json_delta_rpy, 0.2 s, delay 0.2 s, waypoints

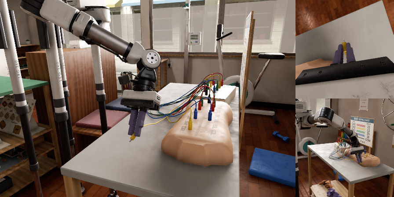R 590 -353 853, 0 -54 -84, -99 9 -6, 10. Base. Camera 847 -860 1130, -37 88 -30, 92 38 -3

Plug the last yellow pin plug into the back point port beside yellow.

{"arm": {"position": {"x": 30.9, "y": 9.7, "z": 39.4}, "rotation": {"roll": 17.1, "pitch": -4.6, "yaw": -6.2}, "grip": 0.00}, "base": {"forward": -0.5, "left": -0.3, "turn_left": 0.0}}
